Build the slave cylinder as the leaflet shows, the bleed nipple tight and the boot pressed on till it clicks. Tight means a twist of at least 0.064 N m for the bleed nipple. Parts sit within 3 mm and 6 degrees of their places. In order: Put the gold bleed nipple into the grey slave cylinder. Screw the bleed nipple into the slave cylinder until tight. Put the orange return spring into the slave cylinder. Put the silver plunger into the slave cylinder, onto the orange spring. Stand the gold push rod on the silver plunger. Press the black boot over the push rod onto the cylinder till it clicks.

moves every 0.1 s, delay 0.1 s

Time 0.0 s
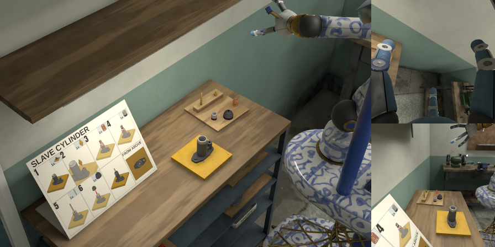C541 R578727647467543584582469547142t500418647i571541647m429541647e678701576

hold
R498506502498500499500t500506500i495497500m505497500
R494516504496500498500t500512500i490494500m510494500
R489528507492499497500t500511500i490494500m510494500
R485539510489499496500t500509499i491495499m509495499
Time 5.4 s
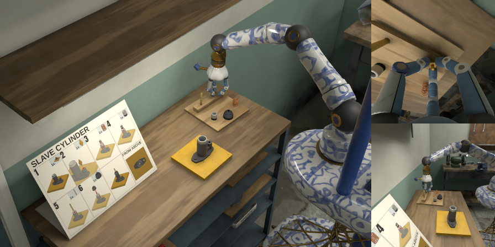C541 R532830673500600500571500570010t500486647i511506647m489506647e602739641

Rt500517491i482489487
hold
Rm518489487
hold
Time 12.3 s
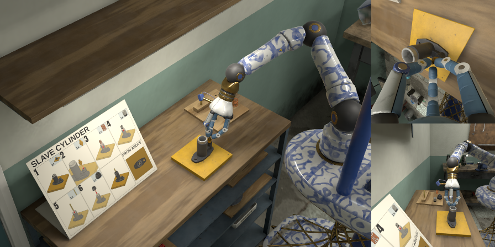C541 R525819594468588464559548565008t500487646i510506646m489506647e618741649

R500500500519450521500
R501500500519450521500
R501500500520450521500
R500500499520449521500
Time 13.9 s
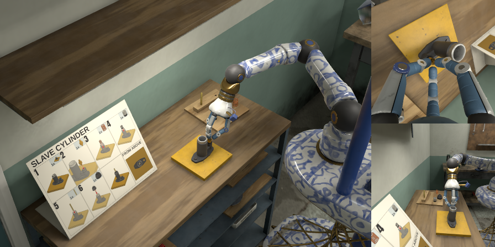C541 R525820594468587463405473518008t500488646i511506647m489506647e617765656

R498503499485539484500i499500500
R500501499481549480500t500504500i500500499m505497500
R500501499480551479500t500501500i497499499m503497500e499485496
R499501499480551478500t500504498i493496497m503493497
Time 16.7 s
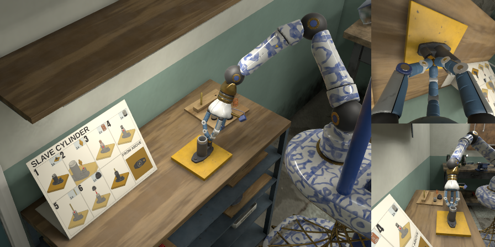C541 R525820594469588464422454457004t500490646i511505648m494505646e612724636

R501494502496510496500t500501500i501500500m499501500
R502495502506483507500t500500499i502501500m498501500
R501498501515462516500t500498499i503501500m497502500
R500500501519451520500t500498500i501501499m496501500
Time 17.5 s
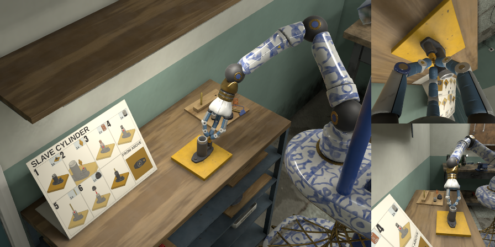C541 R525819594468587463496460408009t500488646i512506647m489507647e616733644

R501500499520449521500
R500500500520449521500
R500500500520450521500
R500500500519450521500t500499500
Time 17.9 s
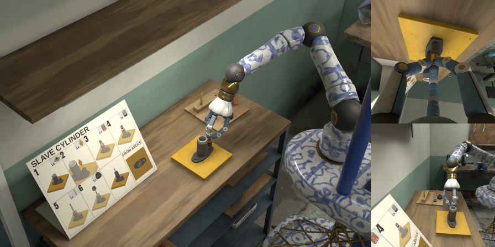C541 R525819594468587463561490422009t500488646i512506647m489507647e617740649

R501501500519450521500
R501501500520450521500e501527510
R501500499519453520500
R500500499512469513500
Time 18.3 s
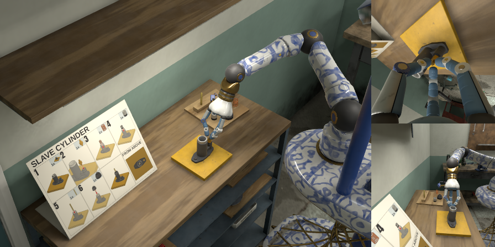C541 R525819594468587464595528484010t500487646i512506647m489507647e618751654

hold
hold
hold
R500500500508480508500
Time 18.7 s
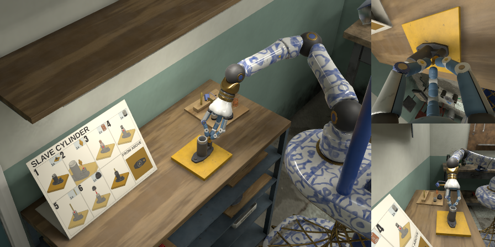C541 R525819594468587463593536504010t500487646i512506647m489507647e618755655

R500500500516460517500
R500500500519450521500
R501500500519449521500
R500500500519449521500e498520503
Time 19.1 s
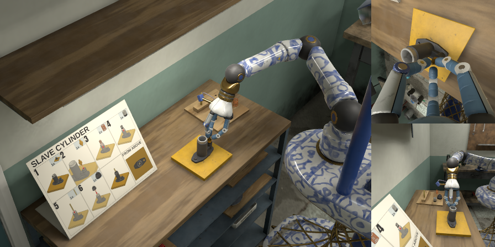C541 R525819594468587463559548565010t500487646i512506647m489507647e617761656

R500500500520450521500
R500500499520450521500
R500500499519449522500e499517502
R500500500519449521500
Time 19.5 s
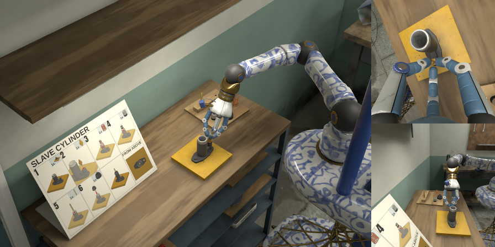C541 R525819594468588464494536593010t500487646i512506647m489507647e617766657

R500500501519449521500e498517501
R501500500520449521500
R500500500519450522500
R500500500519450522500
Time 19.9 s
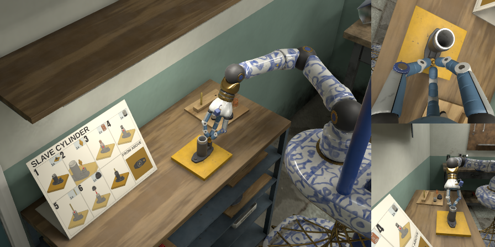C541 R525819594468587463420496560010t500487646i512506647m489507647e616774657

R500500500520449521500e498513500
R500500499520449521500
R500500499518453520500
R499504498512470513500
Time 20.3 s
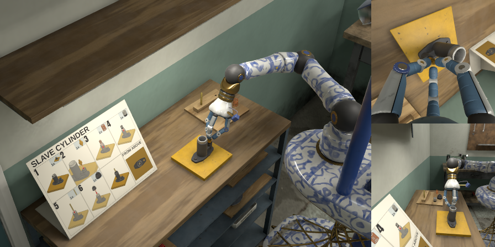C541 R525819594468587463406465498010t500487646i512506647m489507647e616778657

R498508496504491504500t500502500i496498499m503498499
R498506496493518492500t500504500i494497499m505497499
R500502498485538483500t500500501i497499500m500499500e499496500
R500502499481549479500t500502498i496498497m504497497
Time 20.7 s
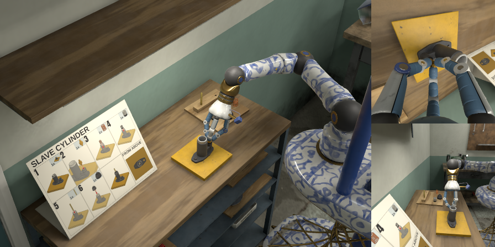C541 R525821594468587464405468506007t500488647i511505648m490507647e615778657

R500502498480551478500t500502498i495498496m504496497e500495500
R500502498480552478500m503494498
R500502499480552478500m503494498e501492500
R501502499480552478500
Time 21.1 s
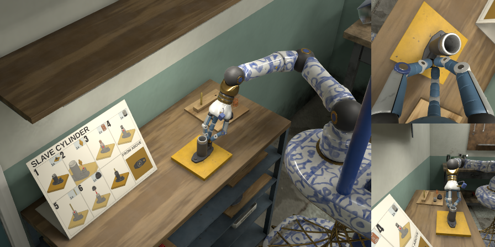C541 R524821594468588464425500567007t500489645i511504646m492511646e615775657

R501501498480551478500e501492500
R501501498480551478500
R500501498479551478500
R500501497479552478500e500490499
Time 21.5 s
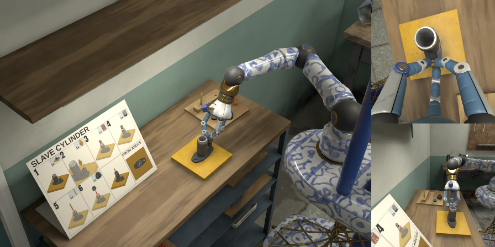C541 R525821594468588464493536593008t500488646i510504646m494512646e616771657

R500501498480552479500
R500501498480552479500
R500501498480552478500e501484498
R499501498479552478500
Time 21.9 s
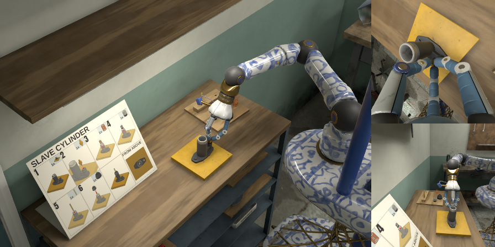C541 R525821594468587464565548558007t500488646i511505646m492507646e616765656

R499501498480551478500
R500501498480552478500e499483496
R500501498480552479500
R500501498479552479500
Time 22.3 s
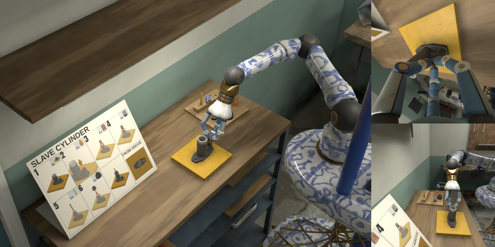C541 R525821594468588464594524475007t500489646i513502646m492507646e617756655

R499500498479551479500
R498500498479551478500e497479492
R498500498480552478500m503496498e496479491
R498500499480552478500
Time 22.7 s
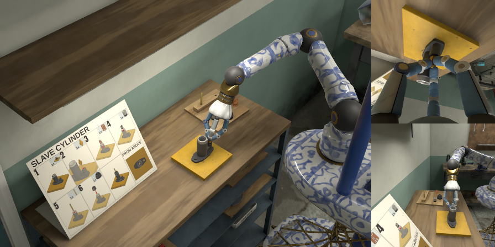C541 R525821593468588464553485417007t500489645i512502646m492507646e616747651

R499500499480551479500
R499500500480552479500
R499501500480552479500i497499500
R499501499480552479500i496499499
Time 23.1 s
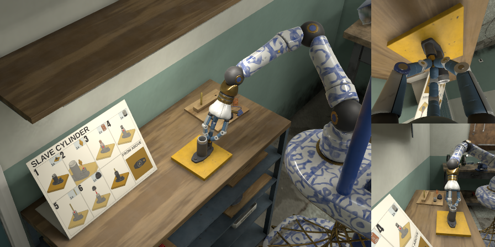C541 R525821593468588464478456413005t500490645i510504646m492506646e615736646

R500500499481548480500
R501497500487531487500i496500498m501498499
R502495502495509496500t500499501i498501499m499500500e505499501
R502495502506482507500t500498501i501502500m497501501e507511510
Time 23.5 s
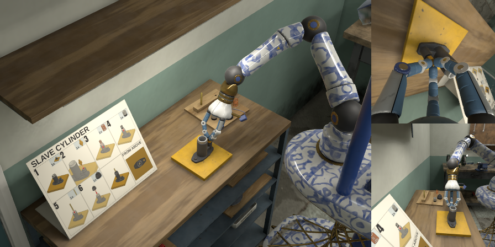C541 R525820593468587463436452440004t500489645i509504646m492505646e615730642

R501497501515462516500t500498501i502502501e506520515
R500499500519452520500m498501501
R500500500520450521500
R501500500520450521500
